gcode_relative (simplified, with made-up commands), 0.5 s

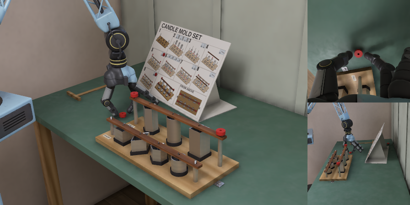R 522 -195 32, 0 0 -100, 82 -57 0, 33, tips 0 -30 175, 30 125 157, 0 26 178, -30 125 156. Base. Camera -624 -1020 719, 77 47 -43, 50 -87 -5

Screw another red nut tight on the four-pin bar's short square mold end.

G91 G1 X-0.8 Y0.2 Z-9.0 A0.0 B0.0 C0.0 S24.6
M100 (thumb) 0.0 4.0 -1.0
M100 (index) 0.0 -5.2 3.7
M100 (middle) 0.0 -7.7 -1.8
M100 (ring) 0.0 -4.9 4.4
